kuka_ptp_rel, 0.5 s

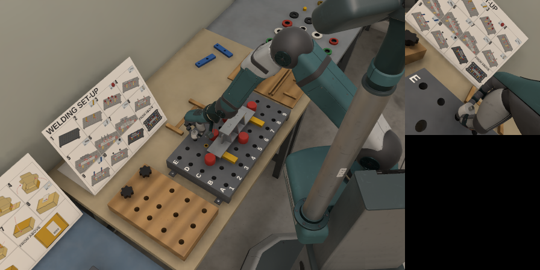R joints -53 49 111 -17 0, 385 455 914, 1 2 -100, 61 80 2, 10, tips 15 29 124, 15 64 125, 7 45 63. Torso joints 759. Base. Camera -473 476 2050, 60 -4 -80, -6 -100 0

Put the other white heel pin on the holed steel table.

PTP_REL {A1 0.10, A2 0.14, A3 -0.13, A4 0.08, A5 -0.06}
GRIP(0.0)
